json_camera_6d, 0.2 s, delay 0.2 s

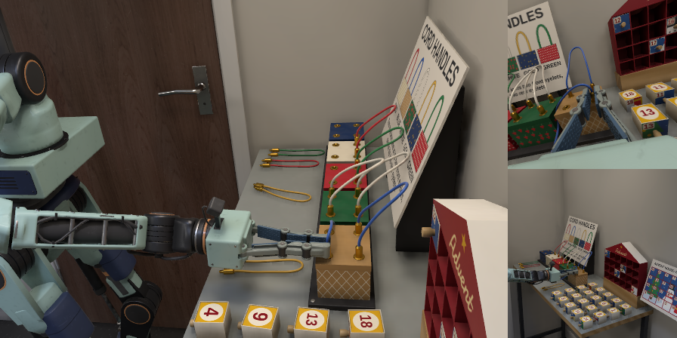R 108 128 775, 98 5 -18, -19 47 -86, 10. Base. Camera 584, -11 -89 -45
{"arm": {"position": [0.108, 0.128, 0.775], "rotation": [-0.044, -0.880, -0.473, -0.185, 0.472, -0.862], "gripper": 0.010}, "base": [0.000, 0.000, 0.000]}

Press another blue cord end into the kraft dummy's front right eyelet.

{"arm": {"position": [0.108, 0.130, 0.775], "rotation": [-0.053, -0.880, -0.472, -0.185, 0.473, -0.861], "gripper": 0.021}, "base": [0.000, 0.000, 0.000]}
